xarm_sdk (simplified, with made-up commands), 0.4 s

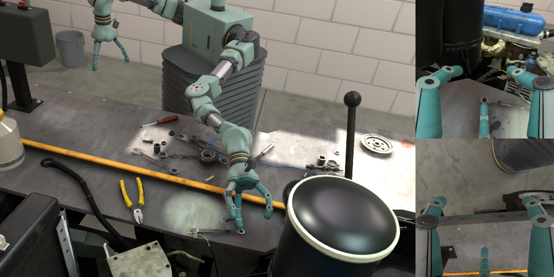R 505 -110 121, 0 0 -100, 0 100 0, 142, tips 0 -82 147, 71 41 147, -71 41 147. L 584 770 48, 53 76 -38, 79 -28 55, 96, tips 0 53 146, 46 -27 147, -53 -32 145. Camera 1146 1161 796, -56 -57 -60, -75 65 9
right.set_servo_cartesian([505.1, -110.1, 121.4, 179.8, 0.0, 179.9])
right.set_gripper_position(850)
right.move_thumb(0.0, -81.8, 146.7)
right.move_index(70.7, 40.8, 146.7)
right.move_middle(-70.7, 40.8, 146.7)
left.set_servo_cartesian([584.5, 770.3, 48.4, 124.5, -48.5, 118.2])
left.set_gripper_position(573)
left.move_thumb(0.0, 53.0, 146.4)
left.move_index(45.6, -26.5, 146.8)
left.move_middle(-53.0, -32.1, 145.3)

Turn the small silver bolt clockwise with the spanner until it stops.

right.set_servo_cartesian([507.0, -108.2, 120.5, 180.0, -0.1, 179.8])
left.set_servo_cartesian([598.9, 786.8, 47.0, 117.3, -50.2, 124.2])
left.set_gripper_position(483)
left.move_thumb(0.0, 53.2, 146.4)
left.move_index(45.9, -26.6, 146.8)
left.move_middle(-25.1, -7.2, 145.2)
